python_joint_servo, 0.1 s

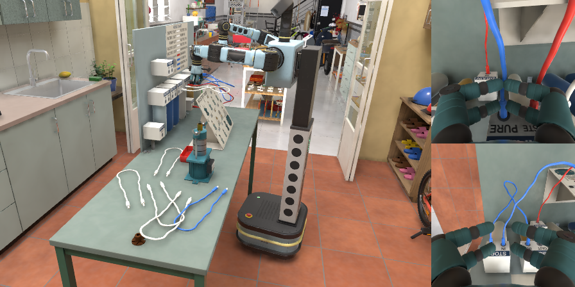R joints 103 48 -86 92 98 -101 -55, 506 -230 362, 4 1 -100, -17 99 1, 22, tips 19 -19 109, 19 19 109, -19 19 109, -19 -19 109. L joints 95 12 -99 64 97 -84 -31, 561 49 234, 2 0 -100, -14 99 0, 0, tips 18 7 107, 19 -7 107, -19 -11 107, -19 11 107. Torso joints 792. Base. Camera -305 1881 722, 34 -85 -40, -92 -38 3
right.servo_j([1.802, 0.839, -1.507, 1.603, 1.716, -1.763, -0.955])
right.gripper.move(0.022)
right.move_thumb(0.019, -0.019, 0.109)
right.move_index(0.019, 0.019, 0.109)
right.move_middle(-0.019, 0.019, 0.109)
right.move_ring(-0.019, -0.019, 0.109)
left.servo_j([1.653, 0.215, -1.730, 1.119, 1.685, -1.464, -0.533])
left.gripper.move(0.000)
left.move_thumb(0.018, 0.007, 0.107)
left.move_index(0.019, -0.007, 0.107)
left.move_middle(-0.019, -0.011, 0.107)
left.move_ring(-0.019, 0.011, 0.107)
torso.move(0.792)
base.move(0.000, 0.000, 0.000)

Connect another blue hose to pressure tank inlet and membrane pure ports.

right.servo_j([1.803, 0.840, -1.507, 1.607, 1.716, -1.764, -0.952])
right.gripper.move(0.023)
right.move_middle(-0.019, 0.020, 0.109)
left.servo_j([1.651, 0.217, -1.728, 1.114, 1.690, -1.472, -0.539])
left.gripper.move(0.019)
left.move_thumb(0.018, 0.019, 0.109)
left.move_index(0.019, -0.019, 0.109)
left.move_middle(-0.019, -0.019, 0.109)
left.move_ring(-0.019, 0.019, 0.109)
